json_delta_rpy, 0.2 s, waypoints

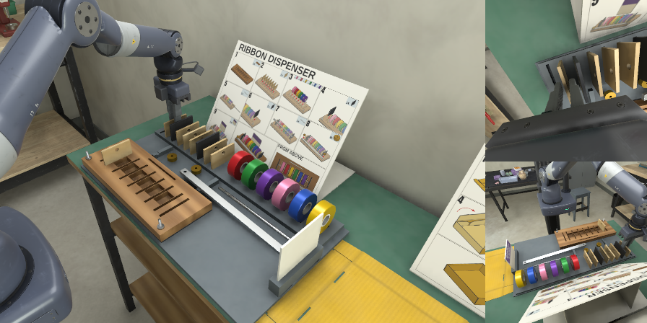R 633 256 69, 0 -1 -100, 0 -100 1, 16. Base. Camera 121 -549 637, 55 56 -61, 72 -70 1

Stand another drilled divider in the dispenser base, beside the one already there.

{"arm": {"position": {"x": 0.0, "y": 0.0, "z": -10.0}, "rotation": {"roll": 0.5, "pitch": -0.2, "yaw": 0.1}}, "base": {"forward": -0.2, "left": 0.1, "turn_left": 0.0}}
